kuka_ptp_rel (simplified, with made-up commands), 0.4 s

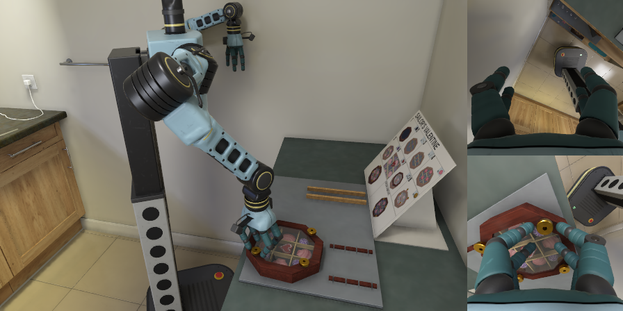R joints 63 117 -120 129 -119 37 77, 175 -431 65, 6 4 -100, -56 83 0, 31, tips 19 -24 131, 19 24 131, -19 23 131, -19 -23 131. L joints 81 95 -59 129 -75 107 -53, 322 359 376, 0 0 -100, 0 -100 0, 106, tips 19 61 131, 19 -61 131, -19 -61 131, -19 61 131. Torso joints 840. Base. Camera -32 -1072 662, 20 87 -44, 97 -24 -4

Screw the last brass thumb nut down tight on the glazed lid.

R: PTP_REL {A1 -9.17, A2 -1.54, A3 6.58, A4 -0.07, A5 5.19, A6 -1.29, A7 -48.37}
R: GRIP(30.9)
L: PTP_REL {A1 -0.05, A2 0.05, A3 -0.05, A4 0.03, A5 -0.05, A6 -0.09, A7 -0.03}
L: GRIP(106.0)
